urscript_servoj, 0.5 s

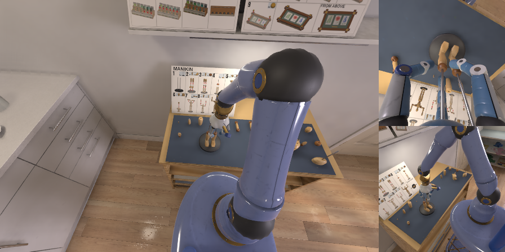R joints -5 24 4 122 -2 32 -72, 444 56 129, 3 1 -100, 13 99 1, 35, tips 0 -26 146, 22 13 146, -22 13 147. Torso joints 576. Base. Camera 12 157 789, 57 5 -82, 9 -100 0
servoj([-0.0840, 0.4166, 0.0648, 2.1375, -0.0395, 0.5546, -1.2608])
rq_move(191)
set_thumb([0.000, -0.026, 0.146])
set_index([0.022, 0.013, 0.146])
set_middle([-0.022, 0.013, 0.147])
set_torso([0.576])
set_base([0.000, 0.000, 0.0000])

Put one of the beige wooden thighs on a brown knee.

servoj([-0.0690, 0.2431, 0.0859, 2.0496, -0.0211, 0.8172, -1.2705])
rq_move(192)
set_base([0.000, 0.000, -0.0005])
